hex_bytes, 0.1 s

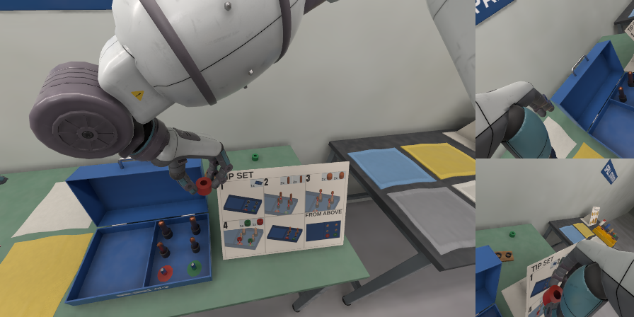R -81 315 270, 0 100 1, 83 -1 56, 26, tips 21 35 153, 30 82 155, 6 82 154. L -553 293 196, -1 100 1, -28 1 -96, 119, tips 22 14 152, 30 -130 154, 6 -130 154. Base. Head -10 42. Camera 650, 0 67 74, 100 0 0

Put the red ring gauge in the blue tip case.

8067478847E97FF7C0E74800800800800800800800800800800800800800800800000800800800800800800800800800800800800800800
